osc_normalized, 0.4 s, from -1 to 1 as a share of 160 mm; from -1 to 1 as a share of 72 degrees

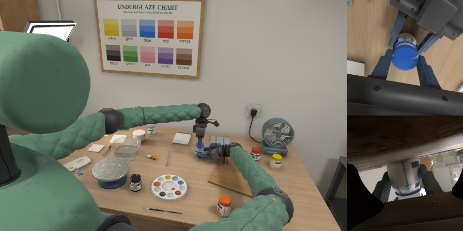R 1014 -2 778, 1 94 -35, -100 1 0, 52. L 1013 0 833, 0 0 -100, -97 -23 0, 46. Base. Camera -60 -326 1501, 83 38 -40, 43 -90 2

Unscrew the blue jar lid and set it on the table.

[0.000, 0.000, 0.000, 0.000, 0.000, 0.000, 0.24, 0.001, -0.001, 0.042, 0.000, 0.000, 0.000, 0.34, 0.000, 0.000, 0.000]
